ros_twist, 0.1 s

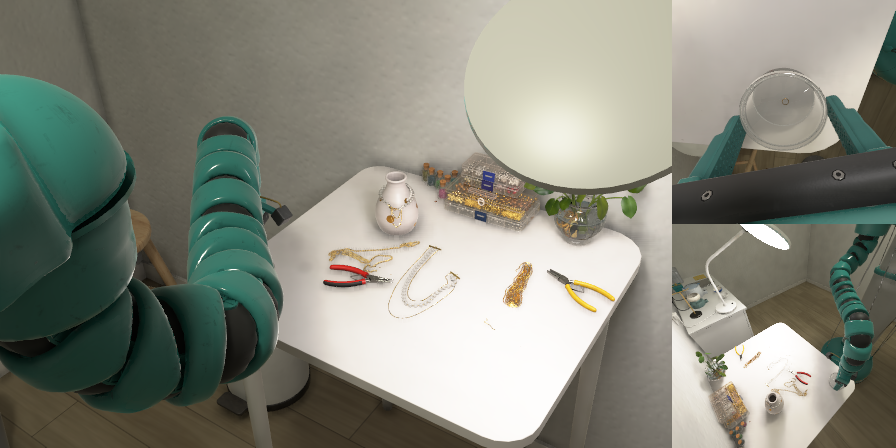R 639 150 45, 0 0 -100, -94 -34 0, 80. Camera -101 -640 819, 66 52 -54, 59 -81 -6

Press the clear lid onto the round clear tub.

twist: {linear: {x: 0.006, y: -0.003, z: -0.026}, angular: {x: 0.00, y: 0.00, z: 0.00}}
gripper: {position: 0.070}
